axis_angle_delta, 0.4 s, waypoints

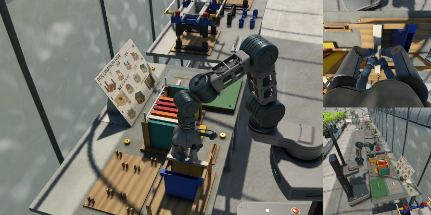R 513 86 136, 0 0 -100, 87 49 0, 19, tips 0 -18 158, 20 0 158, 0 20 158, -17 0 159. Base. Camera 485 931 1061, 10 -77 -62, -99 -7 -7

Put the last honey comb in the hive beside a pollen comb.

position: 0.0 0.0 4.6; rotation: -0.11 0.99 0.07 0.2; gripper: 0.4; thumb: 0.0 3.1 -2.1; index: -4.4 0.0 -3.3; middle: 0.0 -4.4 -3.3; ring: 4.3 0.0 -3.5
base: 0.0 0.0 0.0
